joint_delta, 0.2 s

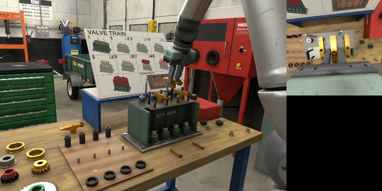R joints -10 18 -38 102 22 51 -37, 538 -173 217, 26 -1 -96, -1 -100 1, 21. Torso joints 458. Base. Camera -55 367 366, 80 -54 -26, -55 -83 4

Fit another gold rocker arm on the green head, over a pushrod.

R502503502505503493497479 B500500500
